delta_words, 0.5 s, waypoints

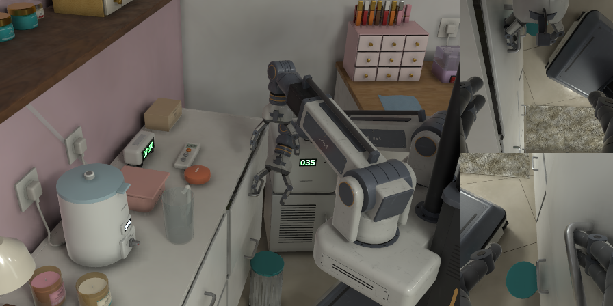R 139 1036 1425, -31 72 -62, -95 -18 27, 80, tips 0 -49 146, 12 48 147, -12 48 146. L 146 829 1399, -4 99 -16, 96 0 -26, 121, tips 0 70 146, 12 -68 147, -12 -68 147. Camera 1182, 0 52 85, 100 -1 0

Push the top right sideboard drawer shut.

R left 13 up 9 away 2 tipaway 0 open 2t500500500i500497500m500510499 L up 1 near 1 tipaway 0 open 1t500500500i500500500m500500500
